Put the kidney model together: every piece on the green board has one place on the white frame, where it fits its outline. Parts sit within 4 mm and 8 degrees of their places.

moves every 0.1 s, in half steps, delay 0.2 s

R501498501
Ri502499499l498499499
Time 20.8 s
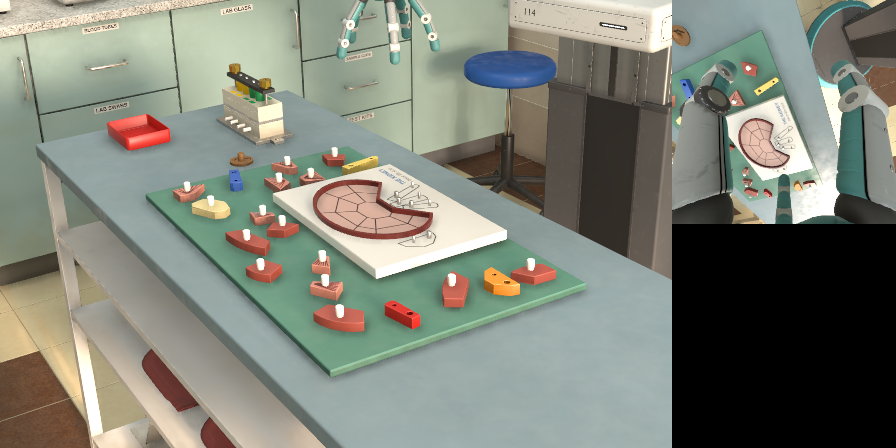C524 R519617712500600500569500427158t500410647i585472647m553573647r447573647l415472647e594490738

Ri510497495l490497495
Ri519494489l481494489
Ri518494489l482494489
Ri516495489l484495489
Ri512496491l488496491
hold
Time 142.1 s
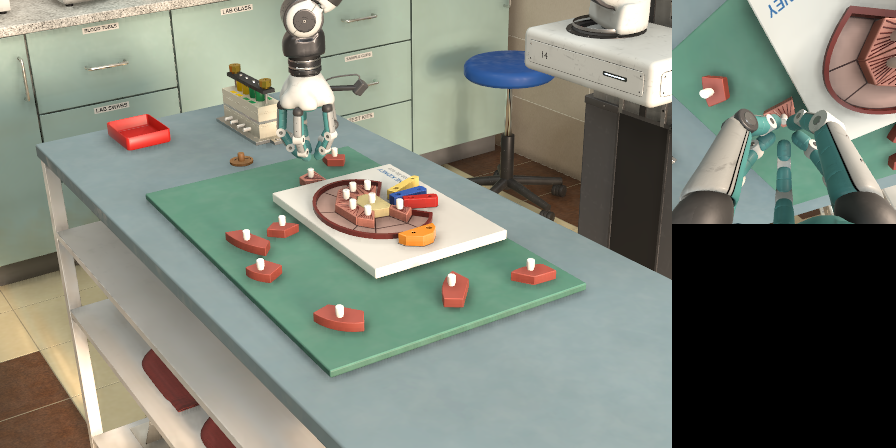C524 R482663697501600500416500445021t500481647i518494646m510515646r489515646l481494647e557530708

hold
R503498500500500500500
hold
R501498501
hold
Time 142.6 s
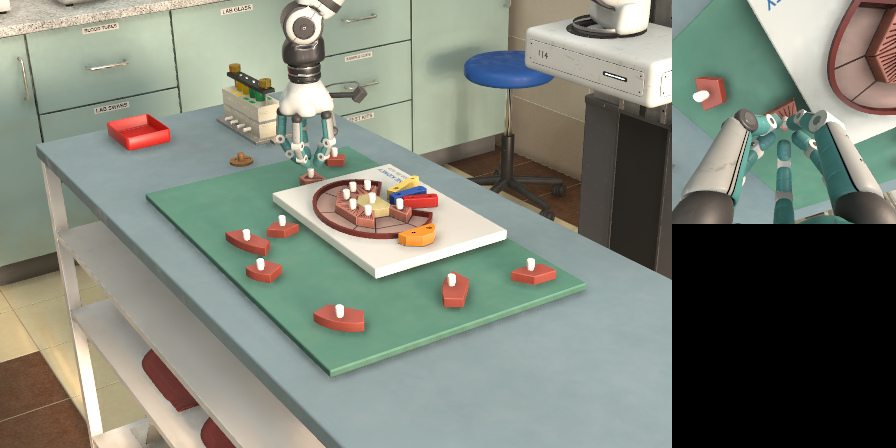C524 R482665697500600500416500446021t500481647i518494646m510515646r489515646l481494647e555532708

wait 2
R501504499
R503512497t500503500i499500501m500499501l502500500
R503520497t500506500i496501501m498497501r502497501l506501500
R503522500i496501500m497496500r502497500
R501518501t500505499i494502499m496495499r503496500l506502499
R500512500t500502499i497501499m498498499r501498499l502501499
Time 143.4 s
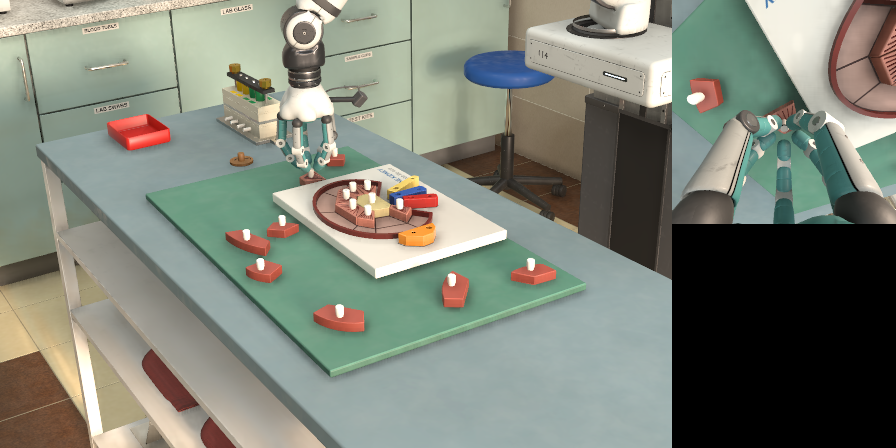C524 R482668697500600500416500446019t500483647i517495647m510514647r489515646l483495647e554534708

R501508501t500505498i493502497m496495497r504495497l506502497
R501504501t500504498i495502497m497496497r503496497
hold
Ri495501497m497495497r502497498l505501497
Rt500504498r503496498l506502497
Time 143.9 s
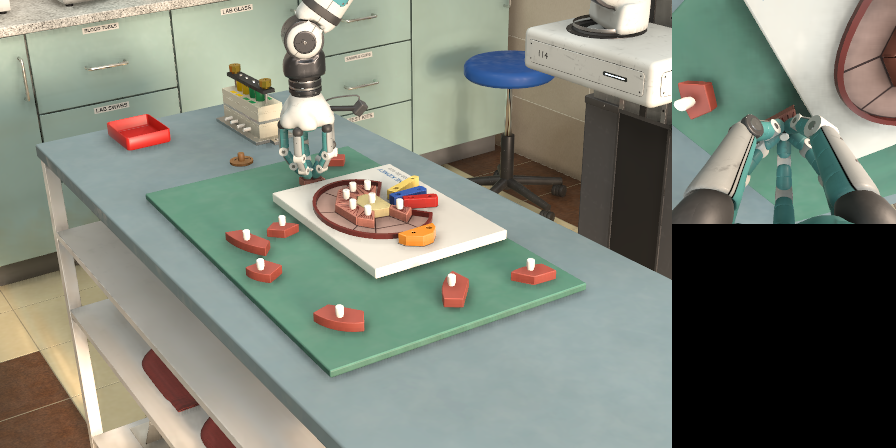C524 R482671697500600500416500446008t500488646i512496646m507510646r493510645l489496646e552536707

Ri494502497m496494497
R501498501
R501484501
R503466500
R504446496500502500500
R507436490500508500500
R518440473500526500500
R531454452500544500500
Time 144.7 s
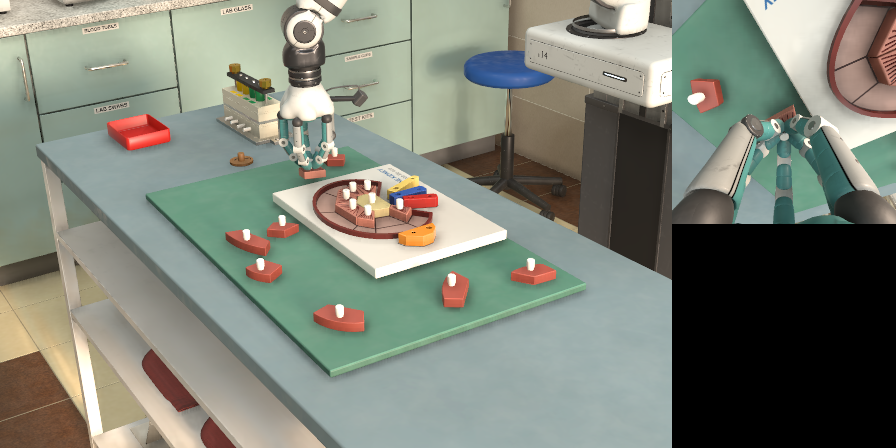C524 R482665696500600500416500446008t500488646i512496646m507510646r493510646l489496646e555532708

R545474429500562500500
R552490413500576500500
R554496408500580500500
R556498409499582499500
R556498409499582499500
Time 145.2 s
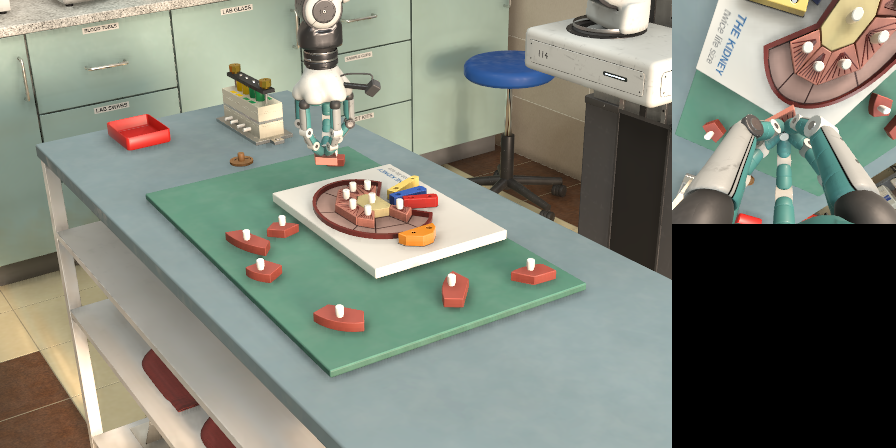C524 R491655681500600500400500490008t500488646i512496646m507510646r493510646l489496646e564524701

R556500412499580499500m497494496r503495497l506501496
R552498413499578501500
R552498413499580501500
R552498416499576499500
R543502433499562499500
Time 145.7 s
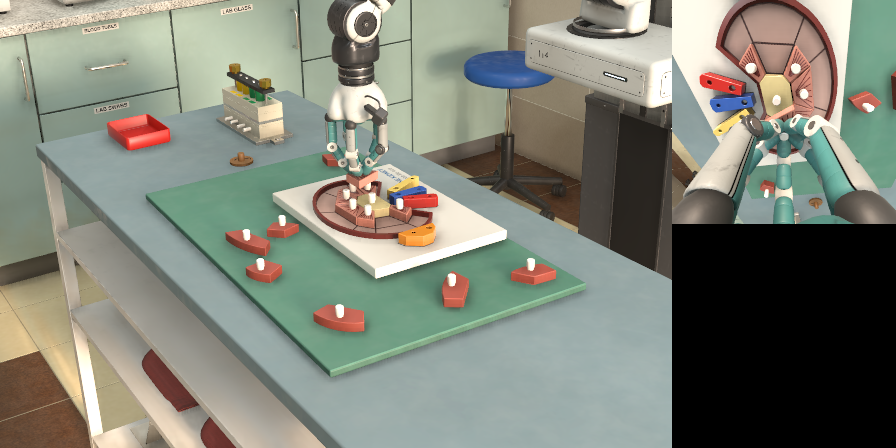C524 R506655655500600500421499561008t500488646i512496646m507510646r493510645l489496646e571522690

R529506456499544499500
R515516479499524499500
R506526494
R501526501499502501500
R499518501
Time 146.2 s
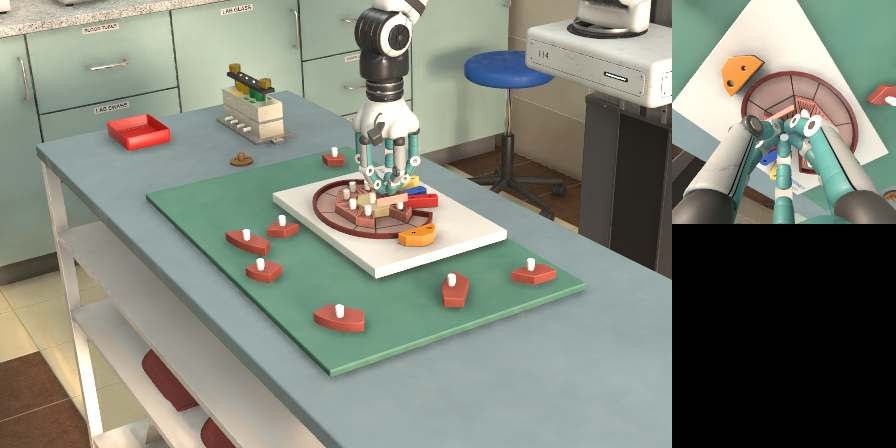C524 R516657639500600500460500592008t500488646i512496646m507510646r493510645l489496646e574524683

R500508503
hold
R500498503
hold
hold
R500500503496500499500
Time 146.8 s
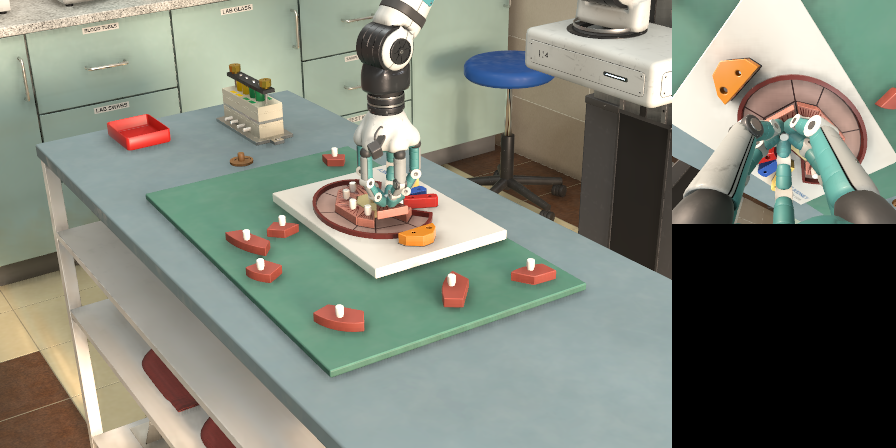C524 R515662639500600500461500592008t500488646i512496646m507510646r493510645l489496646e573526681

R499502504493502499500
R499504504
R500506503497500500500t500505497i494501497m497495497l505501498
R500508503
R500508506
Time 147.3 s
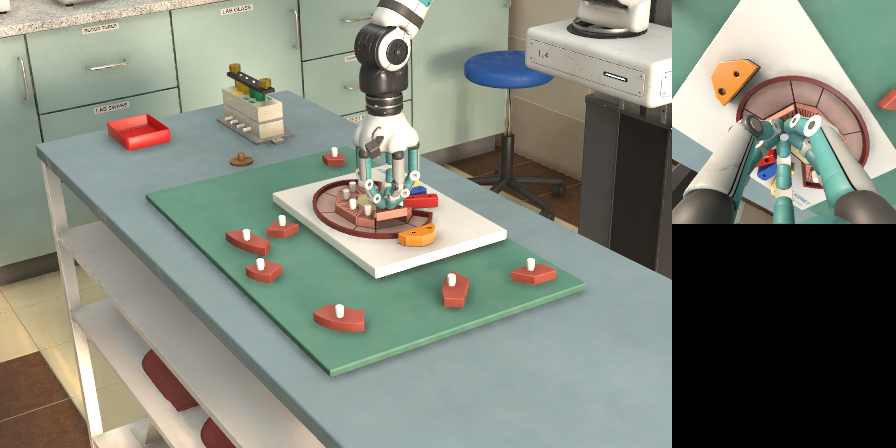C524 R515663639500600497462503592008t500488646i512496646m507510646r493510645l489496646e572526682

R500506506
R500506508
R500506508
R500504506
R501502504
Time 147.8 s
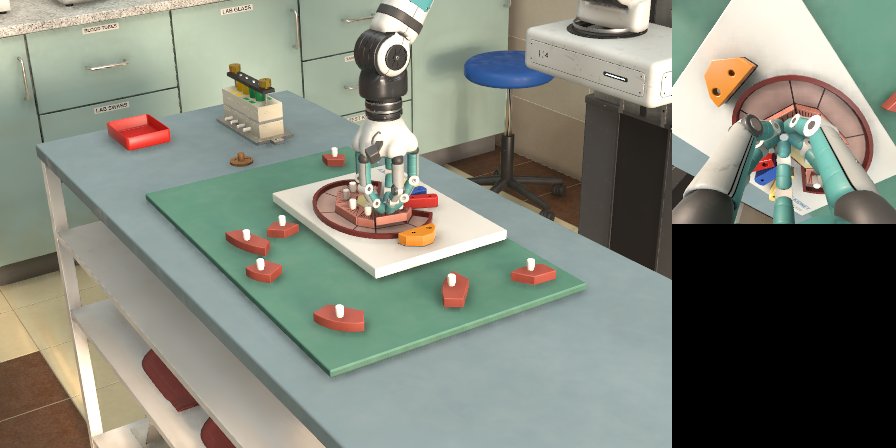C524 R515665640500600496462504592008t500488646i511496646m507510646r493510645l488496646e571527682

R500502503
hold
R500498503
hold
hold
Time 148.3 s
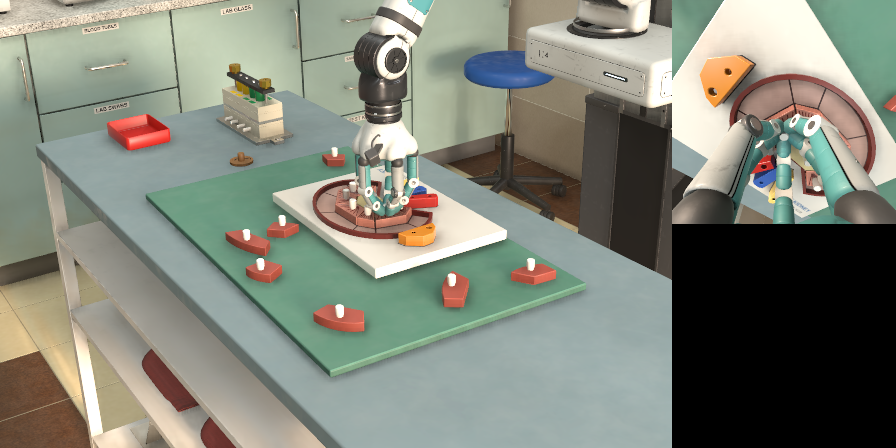C524 R515666640500600496462504592008t500488646i511496646m507510646r493510645l488496646e570528681

R501500501t500502499i497501499m499497499r502498499l503500499
Rt500499500i499500500m500499500r500499500l501500500
R500500503i501500500m500501500r500501500l499500500
Rm500501500r499501500
Rt500499500i501500500m501501500l499500500
Ri501499500m501501500r499501500l498500500
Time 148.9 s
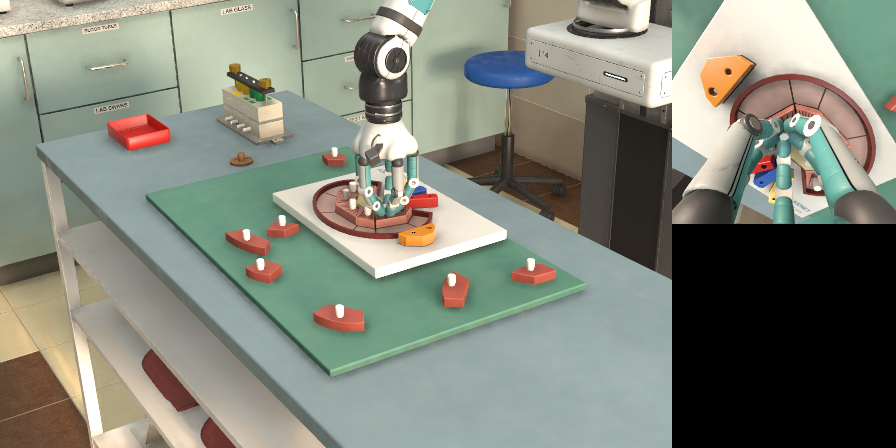C524 R515666640500600496462504592010t500486646i513496646m508510646r492510646l488496646e570528681

Rt500496500i504499500m503504500r498503500l495498500
Rm503505500l494498500
R501488501m503505500r499502500
R501472501m503504500l496499500
R503460503t500499500m501501500r499501500l499500500
R506454500i501500500m500500501r499501501
R520464486t500499500r499502501
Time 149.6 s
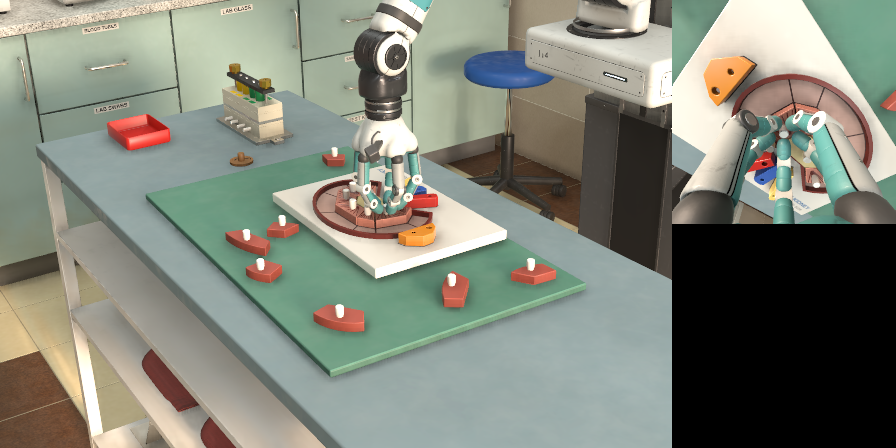C524 R515664640500600496462504592019t500482646i516495646m511515646r490513646l482494646e571526682

R539482469
R563494447503500500500
R584496429503502500500
R598498417i501500500l500500501
R601498414500502500500
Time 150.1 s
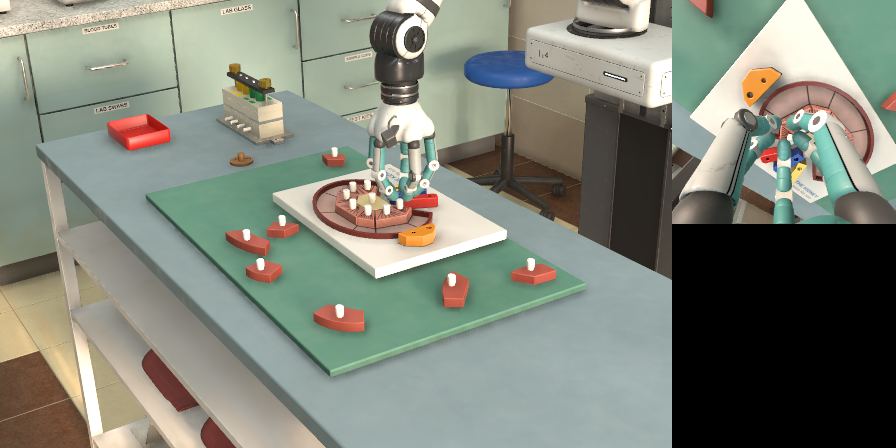C524 R523657633500600497462503592021t500481646i517495646m511516647r489515646l482494646e578522681

R604498414501502499500
R604498414501502499500
R597502419
R588508427500500500500
R566520444
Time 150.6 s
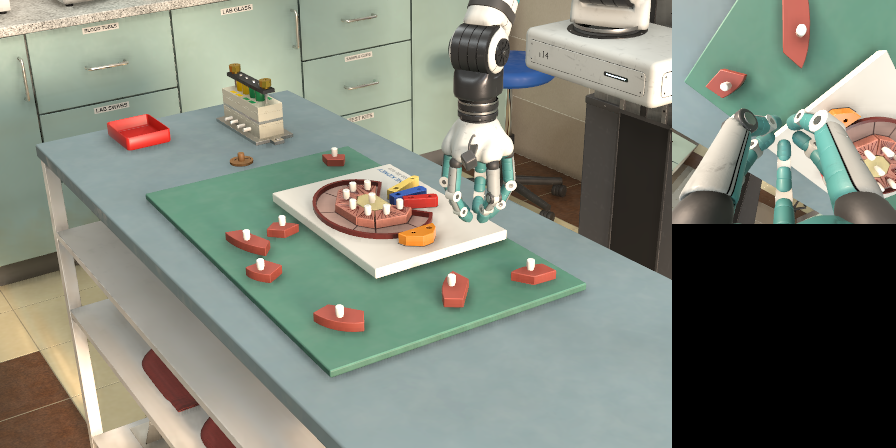C524 R551657609500600499464501593021t500481646i518494646m511516647r489515647l481494647e591522670

R544530464501502499500
R521530484
R508524497499500499500
R501512504
R500502503
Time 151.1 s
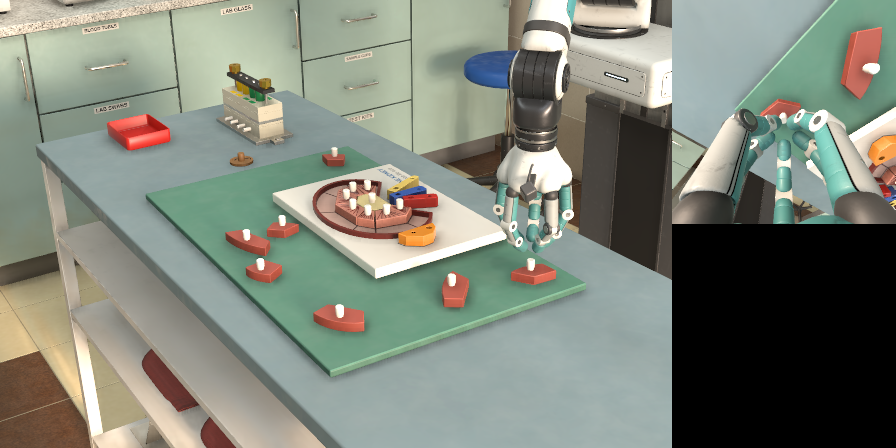C524 R567663595500600501465499594021t500481646i518494646m511515647r489515647l481494647e596528660

hold
hold
hold
R500504503
R499512501t500501500i499500500m499499500r501499500l502501500
R499518501t500504500i496501500m497496500r503496500l505502500
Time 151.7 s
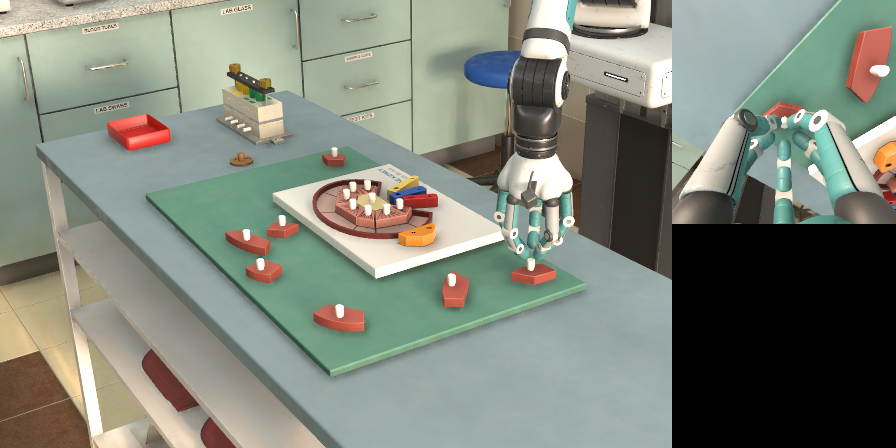C524 R567665595500600500464500593021t500481646i518494646m511515647r489515647l481494647e596529659

R500520503l506502499
R500518503t500504500i495501500m497496500r503496500l506502499
R500514503t500504500i495501500m498496500r502497500
R501508501t500503499i496501498m497496498r503496498l505501498
R501502501t500504498i493502496m495494496r504494496l507502496
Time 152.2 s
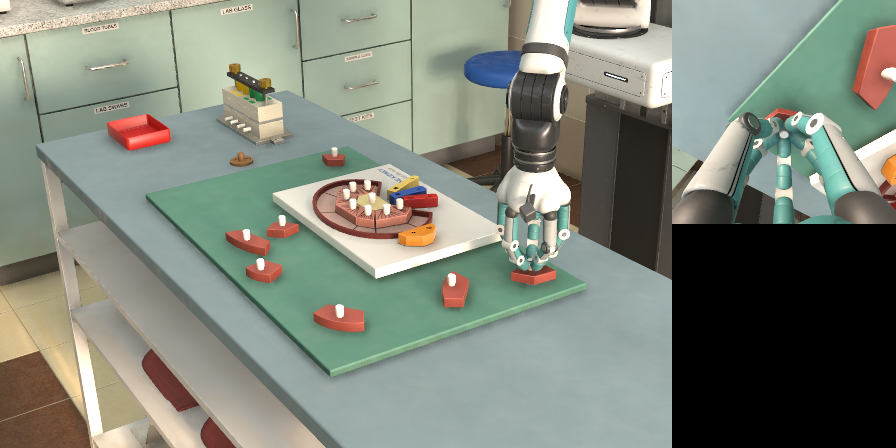C524 R567671595500600500464500593012t500486646i514495647m508512647r492511647l487496646e595531657

Rt500504497m496494495r504494495
Ri495502497m496495496r504495496
hold
hold
R500484503
R500468503
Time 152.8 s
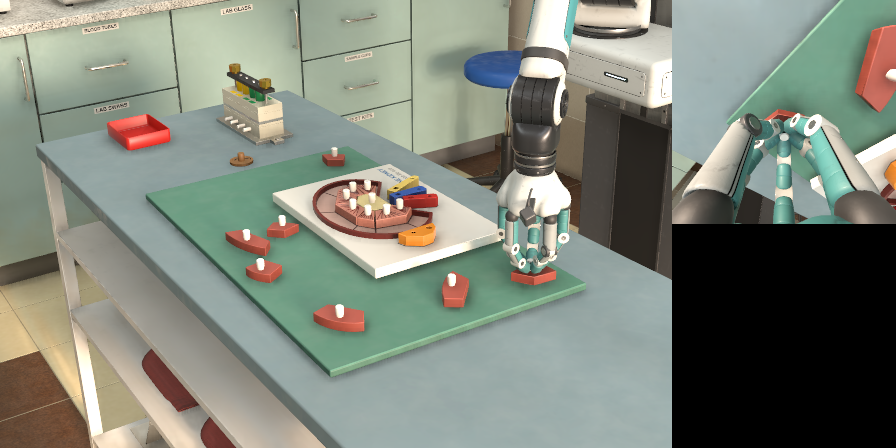C524 R567672594500600500464500593008t500488645i512496646m507510646r493510646l489496646e594532656

R500450506
R496440510500502500500
R485440524500506500500
R469450543500510500500
R454468567500516500500
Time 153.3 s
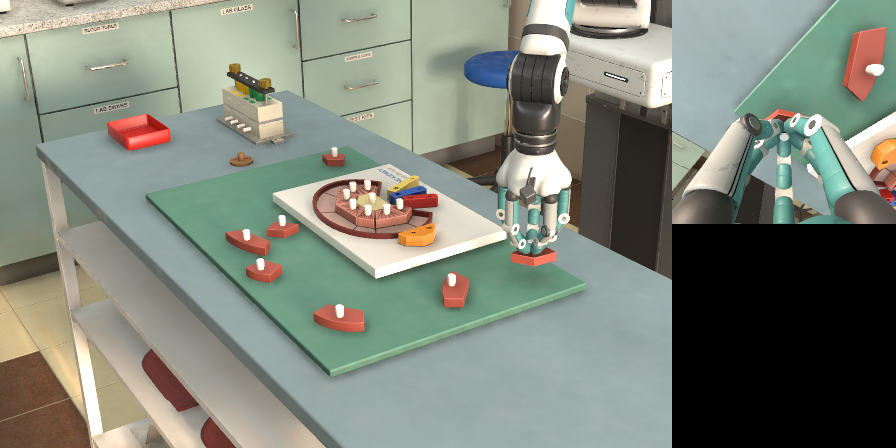C524 R566662595500600500465500594008t500488645i512496646m507510646r493510646l489496646e596527661

R440486584500520500500
R431496595500522500500
R429498601500524500500
R427498605501524501500
R427498605501524501500
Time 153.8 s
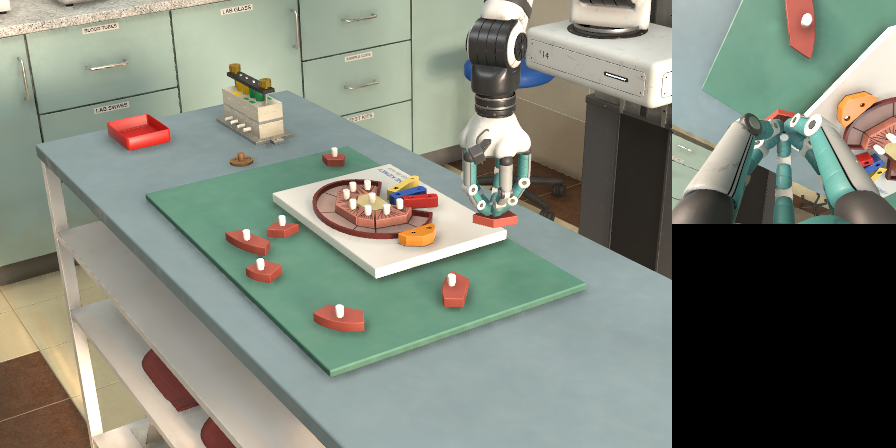C524 R553655614500600500480500598008t500488645i512496646m507510646r493510646l489496646e592519673

R427498602501524501500
R426498601501524501500
R427498602500524500500
R429498604500524500500i495501497m497495497r503496497l506503496
R427498605501524501500
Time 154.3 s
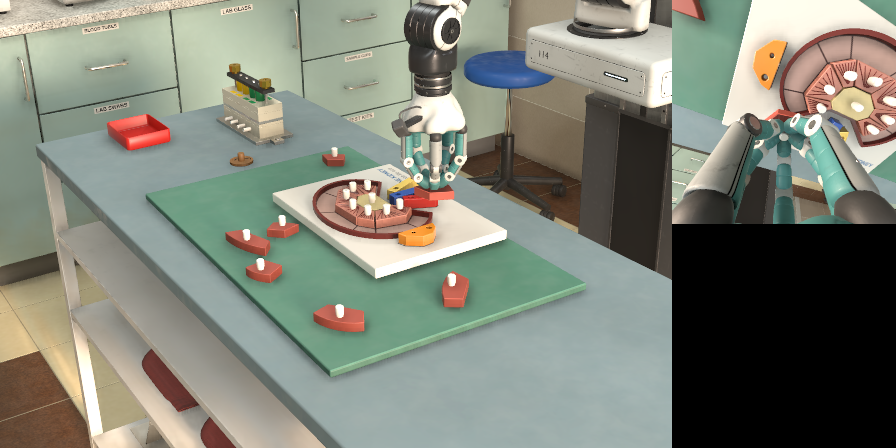C524 R532655642500600500503500600008t500488645i512496646m507510646r493510646l489496646e584516686

R427498602501522501500
R434498592501520501500
R443500581501518501500
R458504560501514501500
R473510538501510501500
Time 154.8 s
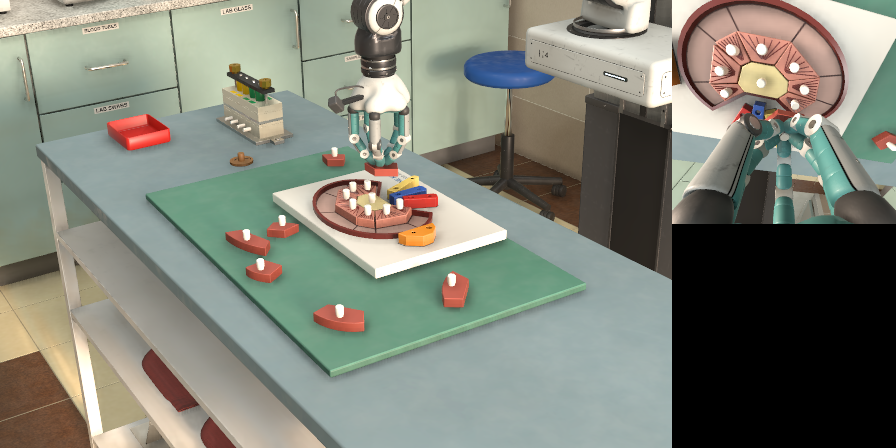C524 R513655669500600499525501597008t500488645i512496645m507510646r493510645l489496645e576517697

R487518518
R497524506
R501524501
R503518500
R501508501
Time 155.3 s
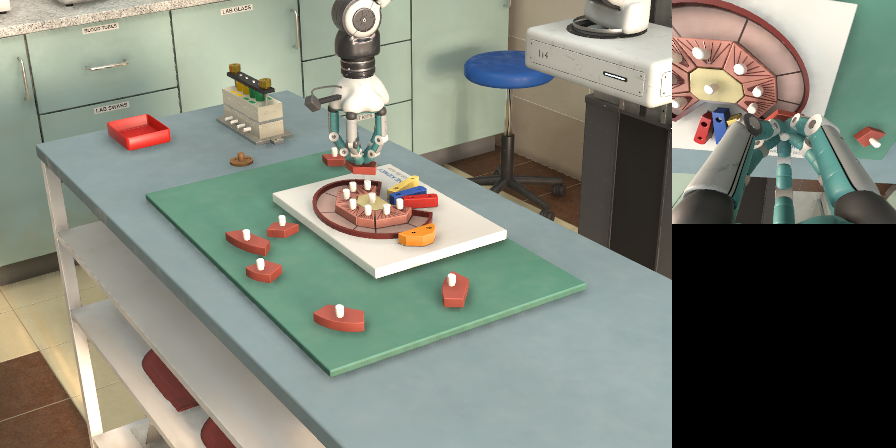C524 R506659679500600500533500595008t500488645i512496645m507510646r493510645l489496645e570520700

hold
hold
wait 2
R504500501
R504502501
R504504501
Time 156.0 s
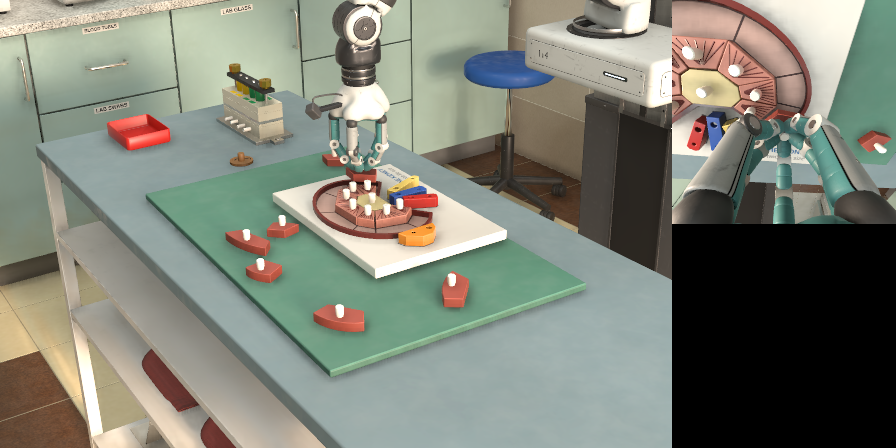C524 R506662679500600500532500595008t500488645i512496645m507510646r493510645l489496645e568521700

R501506501
R500506500
R499504499
R500504497
R501504499i495502497r502496498l506502497
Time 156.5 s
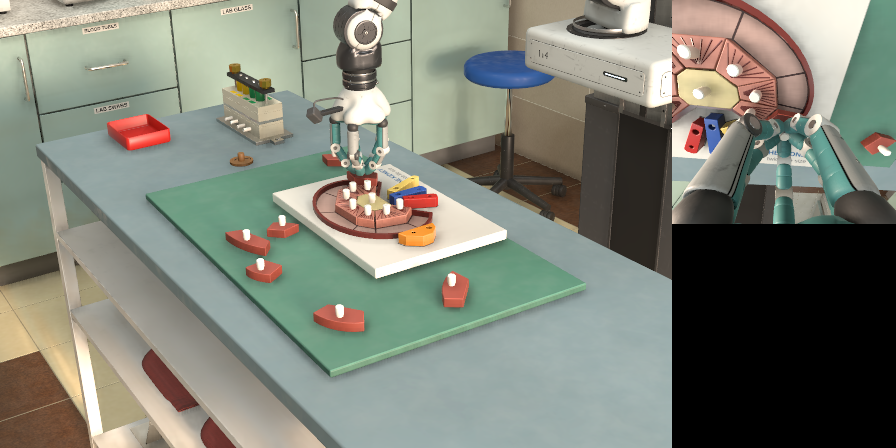C524 R506664678500600500532500595008t500488645i512496645m507510646r493510645l489496645e568522699

R501504499
R501504501
R501506501
R501506504
hold
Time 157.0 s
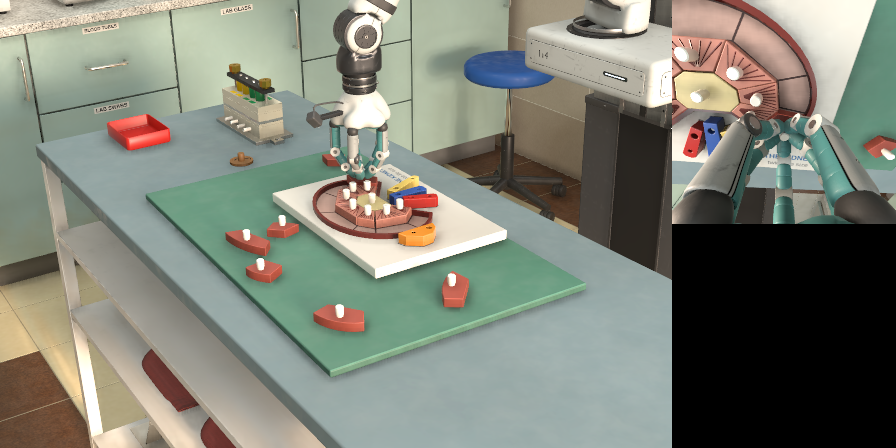C524 R506665678500600500532500595008t500488645i512496645m507510646r493510646l489496645e567523699

R501500501
R501500501
hold
hold
R501500501t500503499i497501498m497497498r502497498l505502497
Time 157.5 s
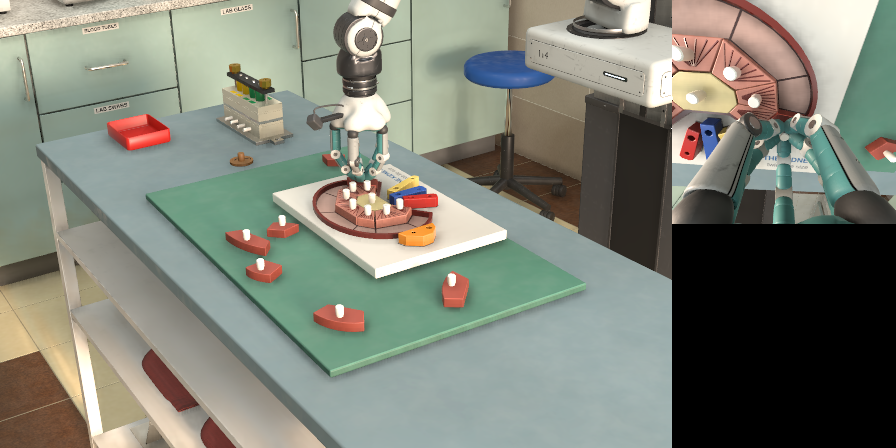C524 R506666678500600500532500595008t500488645i512496645m507510646r493510646l489496645e566524698

Rt500501499i499500499m499499499r501499499l502501499
Rt500499500i501500500m501500500r500501500l499500500
Rm501500500r499501500
Rt500499500i501500500m501501500l499500500
Rt500499500r499501500l499500500
Rt500497500i503499500m502503500r498502500l497499500
Rm502503500
R501490501i502499500m502503500
R501478501m501501500r499501500
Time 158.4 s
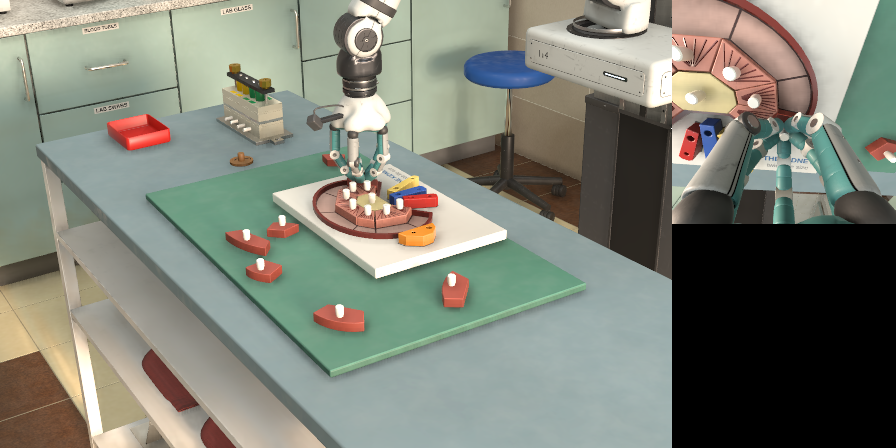C524 R506667678500600500532500595013t500485646i514495646m509511646r492512646l487496646e566524698

R503464503t500499500i501500500m501501500r499502500l498499500
R501456504t500498501i502500501m501501501r499502501l498499501
R496462518l498499501
R489478537
R484490565m500501500l499500500
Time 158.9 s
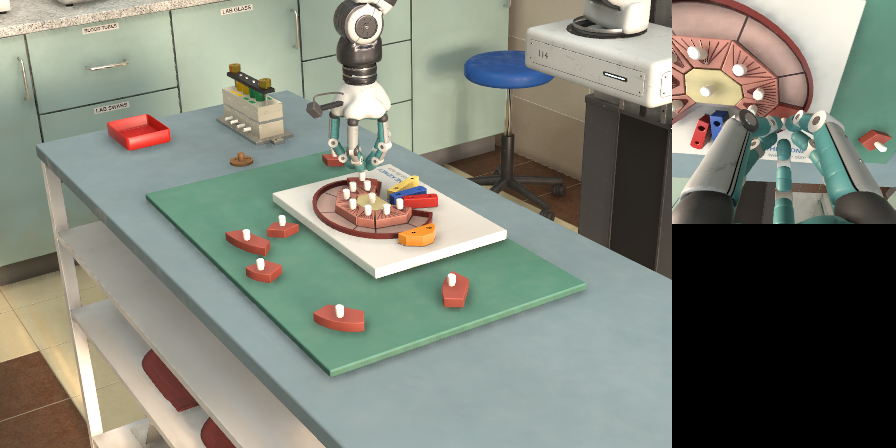C524 R506660678500600500532500595019t500483646i516495646m511514646r490514646l484495646e570520700

R475496591500498500500
R470498611
R467500622500498500500
R468504618
R473512602501498499500
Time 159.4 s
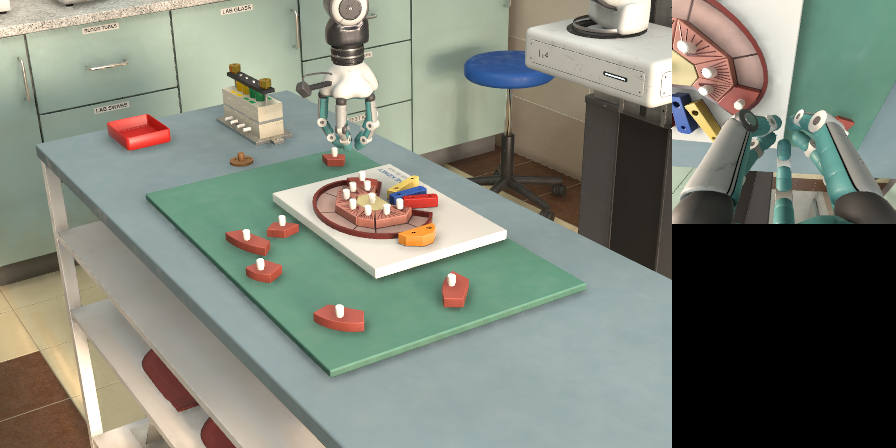C524 R500657698500600500532500595021t500482647i517495646m511515646r489515647l482494646e569519709

R481520577
R488530550501498501500
R495528526
R500522508
R501512501
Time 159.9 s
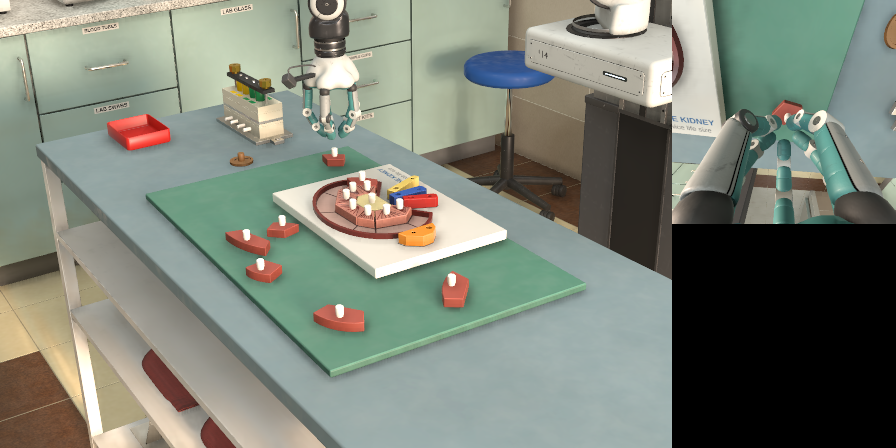C524 R494662722500600499530500595021t500482647i517495646m511515646r489515647l482494646e562524720

hold
hold
R503498500
hold
hold
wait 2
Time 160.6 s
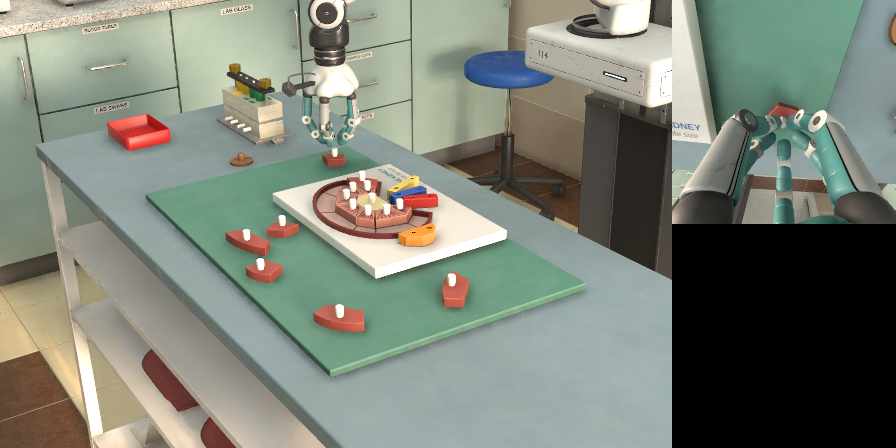C524 R493665723500600500530500595021t500482647i517495646m511515646r489515647l482494646e561526720

R503498500
hold
R501498499
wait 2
R504506499
R503514497t500502500i499500500m499499500r501498500l501500500
R503518497t500505500i496501500m497496500r503496500l504501500
R501520499r503496500
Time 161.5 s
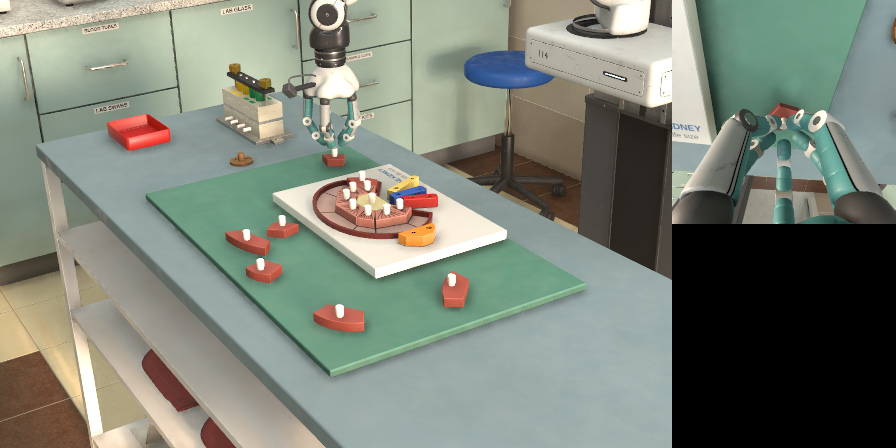C524 R494666723500600500530500595021t500482647i517495646m511515646r489515647l482494646e560526720

R503518500t500505500i495501500m497496500r503496500l504502500
R501514501t500501499i499500499m499499499r501498499l501501499
R501508501t500504498i494502497m496495497r504494496l506502497
R503504500t500505497i493502496m496494496r505493495l507502496
hold
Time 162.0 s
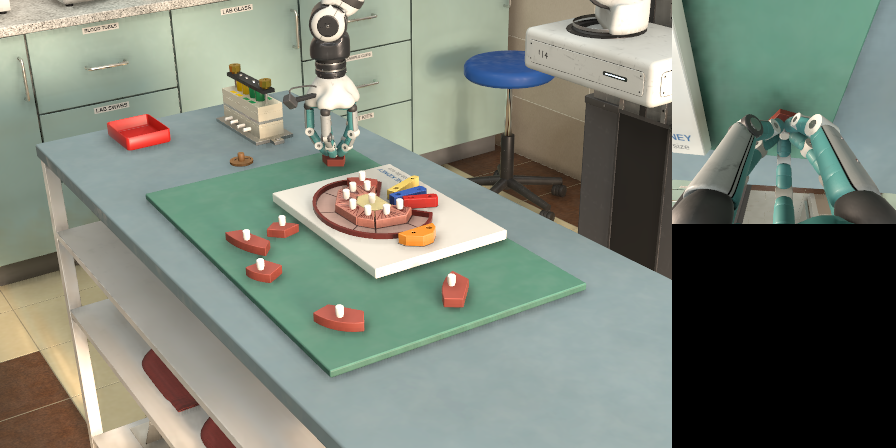C524 R494671722500600500530500595010t500487646i513496646m508511646r492511647l487496646e558529720

Rr504495497
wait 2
R500486500
R501468499
R501450499500498500500
R503440494500494500500
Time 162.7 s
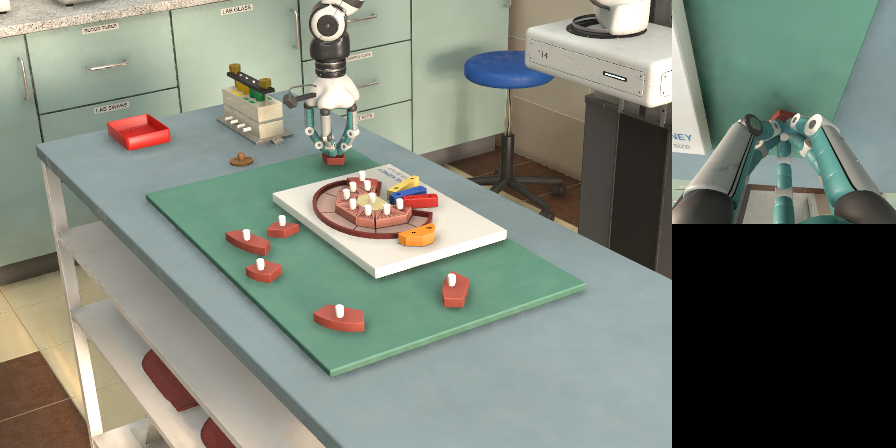C524 R493670722500600500530500595008t500488646i512496645m507510646r493510646l489497645e558529720

R504440479500480500500
R505450460500464500500
R509470439500446500500
R512486419500430500500
R513496407500420500500
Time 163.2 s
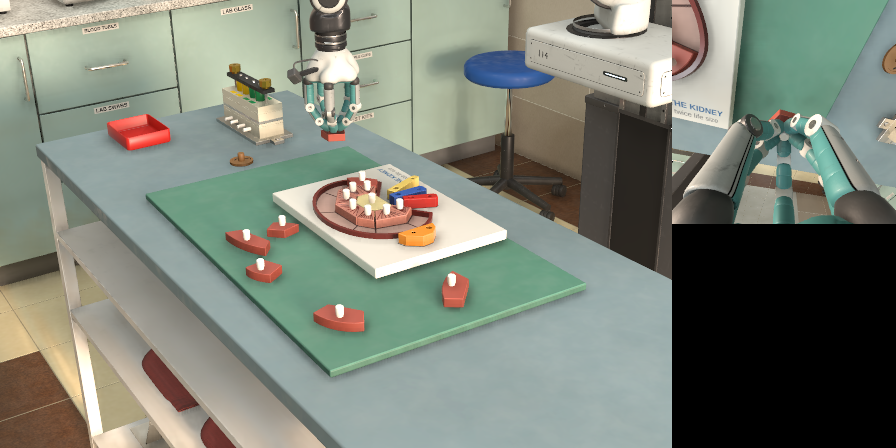C524 R494656716500600500510500600008t500488646i512496645m507510646r493510646l489497645e566521718

R513498404500416500500
R513498404499416499500
R513498404499416499500
R513498404500416500500
R513498404499414501500
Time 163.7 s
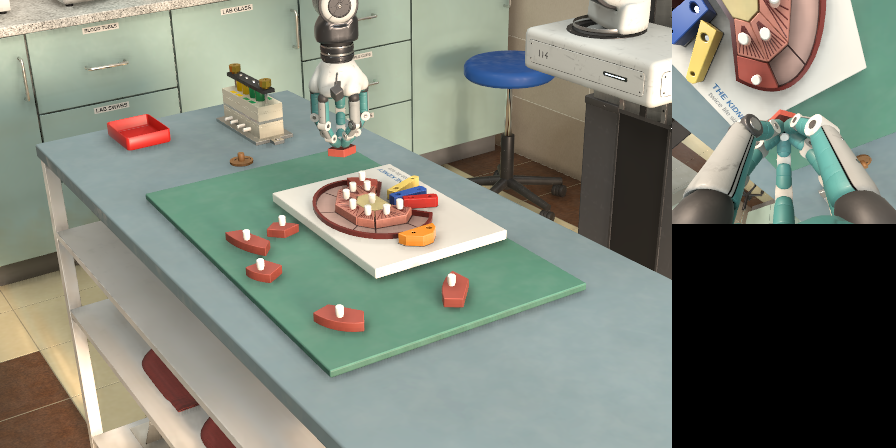C524 R497655690500600500437500578008t500488646i512496645m507510646r493510646l489497645e568520707

R513498404497414500500
R513498404499414499500
R513498404500416500500
R513498404500416500500
R513498404499414499500
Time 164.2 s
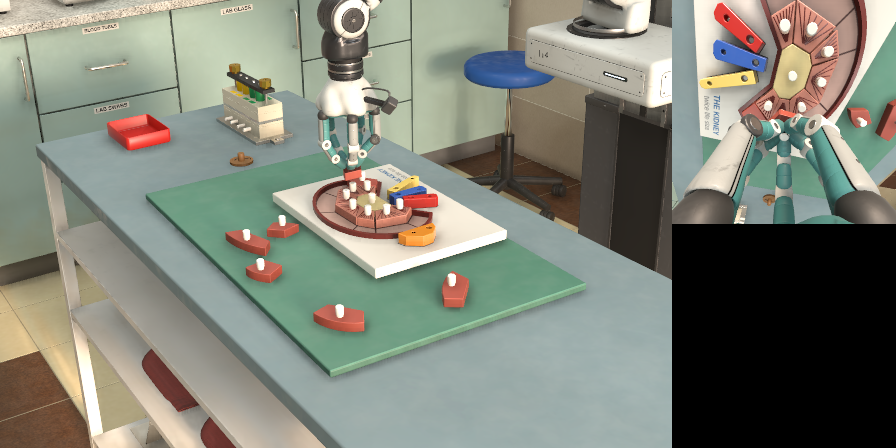C524 R501655662500600501400500507008t500488646i512496645m507510646r493510646l489497645e569523695

R512498405497416500500
R512498414497422500500
R511498426500432500500
R508504446500450500500
R505510466497468500500
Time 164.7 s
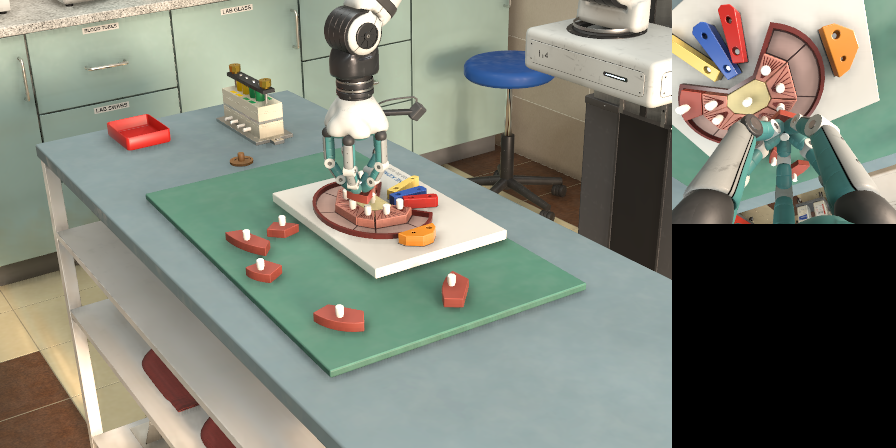C524 R504655636500600500424500435008t500488646i512496645m507510646r493510646l489497645e569528683

R503518486497484500500
R500524497
R501522501
R500516503t500503498r503496497l506501497
R501508504
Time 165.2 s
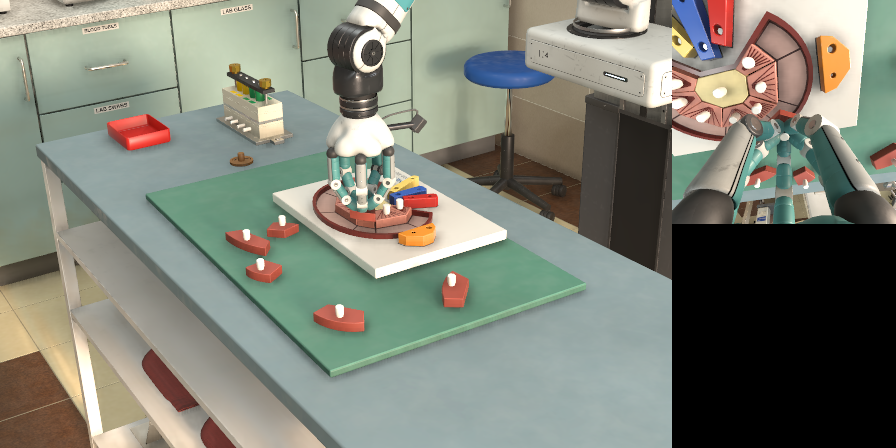C524 R505660629500600500440500420008t500488646i512496645m507510646r493510646l489497645e568532677

hold
R500498503
hold
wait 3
R500498503500498500500
R500498506
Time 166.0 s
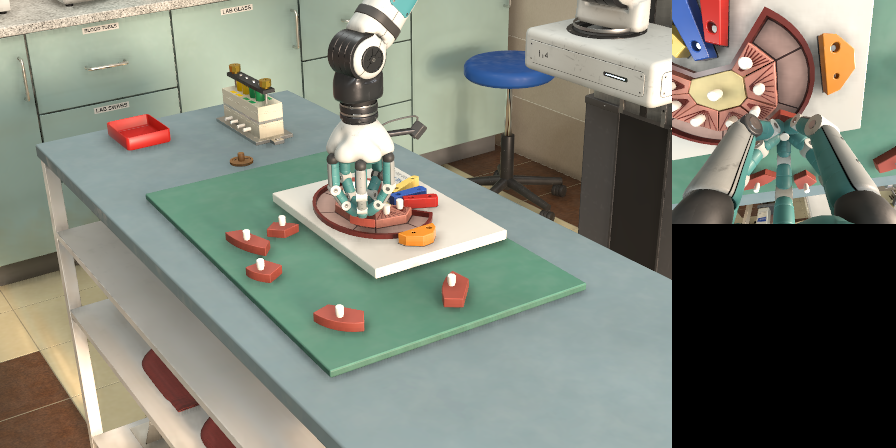C524 R505662629500600500439500421008t500488645i512496645m507510646r493510646l489496645e567533677

R500498506500500500500
R500496503
hold
hold
R500500503499500499500
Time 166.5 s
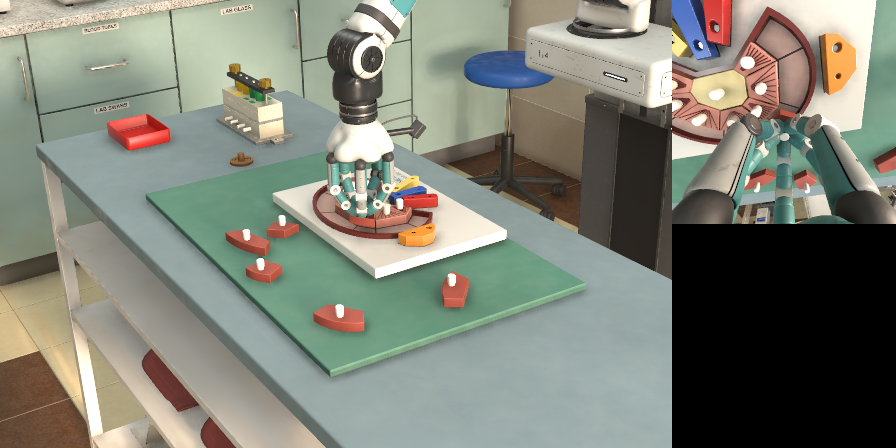C524 R504662630500600500440500420008t500488645i512496645m507510646r493510646l489496645e567533677

R499502504
R499504504499500499500t500503499r503497498l506502496
R501504504
R503504506
R503504506
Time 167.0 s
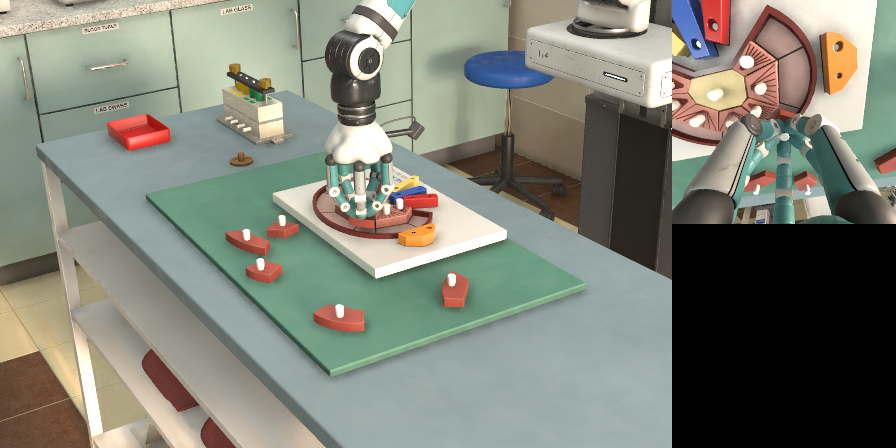C524 R504663630501600499440500420008t500488646i512496645m507510646r493510646l489496645e566534677

R501504507
R501502507
R501504504
R501504501
R501506501
